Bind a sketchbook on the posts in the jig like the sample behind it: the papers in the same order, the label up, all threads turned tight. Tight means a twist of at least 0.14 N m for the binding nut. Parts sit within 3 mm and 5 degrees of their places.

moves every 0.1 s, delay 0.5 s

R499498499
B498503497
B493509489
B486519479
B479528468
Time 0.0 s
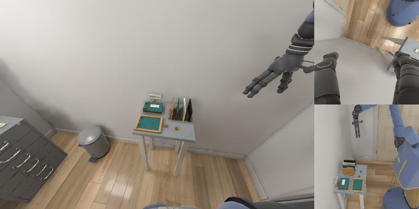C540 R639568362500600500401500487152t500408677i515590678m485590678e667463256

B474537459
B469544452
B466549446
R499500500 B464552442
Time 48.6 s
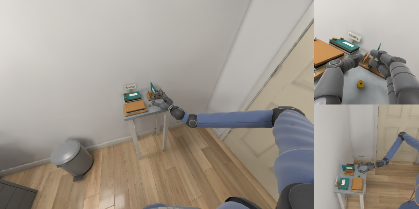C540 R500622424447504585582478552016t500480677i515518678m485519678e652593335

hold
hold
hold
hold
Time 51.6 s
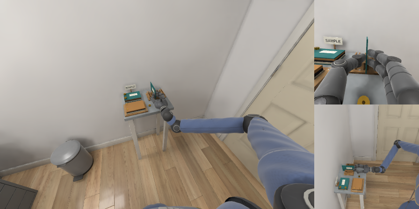C540 R499627437468499595595500532000t500489677i515510679m485511678e635610341

R501480493500499498500
R502472488501499496500e512484500
R502469485504496490500e517477499
R500473484508493482500e522471497
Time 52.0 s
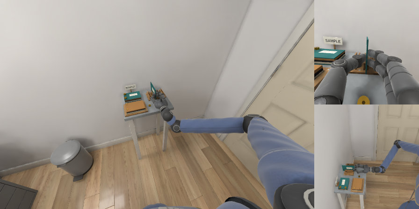C540 R499626437468499595595500532000t500490676i515510678m485510678e635609341

R499479486512490474500e526466495
R496487488515488467500e526463494
R494493490517486463500e526461493
R494496491519485462500e524461493
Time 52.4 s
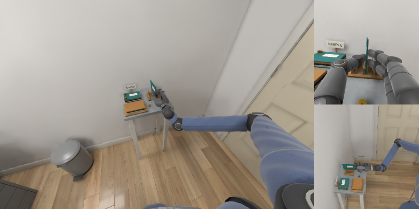C540 R500615432464500593593488535000t500490676i515510678m485510678e640603341

R494497491522485462500e520464494
R493497492524484463500e517467494
R493497492525483465500e515468494
R493498492526483466500e511471496
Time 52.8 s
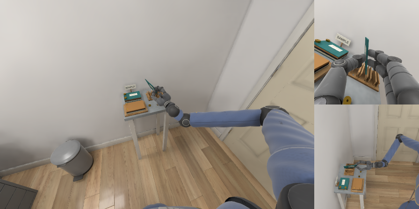C540 R498610428451500587573445541000t500490676i515510678m485510678e649589339

R493498493529483468500e509474497
R492498494530482470500e507476498
R492499495532482471500e503477501
R492500495533482473500e502478502
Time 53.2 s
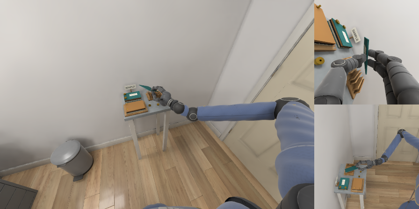C540 R494609424432504573517404521000t500490676i515510678m485510678e656575337

R492500495534482475500e499480504
R492499495535482477500e497482505
R492500495536482479500e494484507
R491500496537481481500e491482510
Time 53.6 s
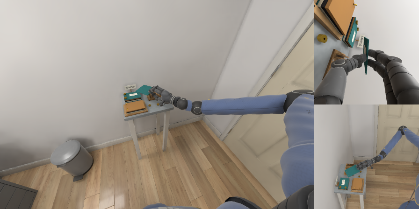C540 R491609421418507556473407473000t500490676i515510678m485510678e658565337

R491501496538481483500
R491501496539481485500
R491501496539480488500e484482515
R490501497540479489500e480480518
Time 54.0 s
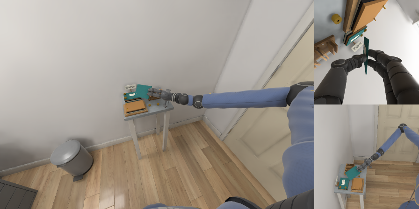C540 R488610419409511540462440430000t500490676i515510678m485510678e657557340

R490502498540480491500t500521490i500481491e479483518
R490503497540480494500e477484518
R490502498540479496500e475484518
R490504498540479497500e478495516
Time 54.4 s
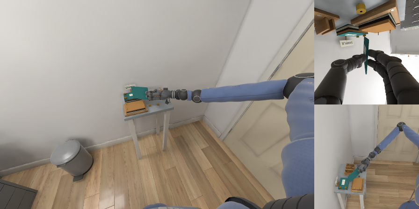C540 R484611417403515517483506402000t500490676i515510678m485510678e651550345

R490504498540479500500e477498516
R490504498540478502500e472493518
R489504499540477503500e466489521
R489504499539478504500e465487520
